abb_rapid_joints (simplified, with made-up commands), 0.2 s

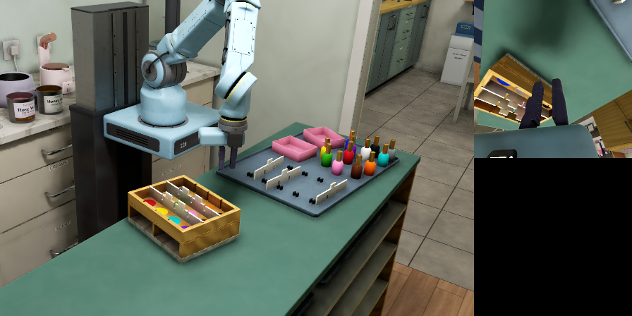R joints 8 43 -38 98 16 59 -29, 509 -287 999, 0 -1 -100, 72 70 0, 15. Torso joints 580. Base. Camera 1105 -1252 1524, -47 78 -41, 84 54 7
MoveAbsJ [7.8,42.5,-37.7,97.7,16.3,59.2,-29.1], v10, fine, tool0;
g_MoveTo 15.0;
Set_torso [580.1];
Set_base [0.0,0.0,0.0];

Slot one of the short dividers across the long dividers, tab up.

MoveAbsJ [2.3,42.7,-40.4,99.8,19.0,59.3,-18.7], v200, fine, tool0;
g_MoveTo 15.6;
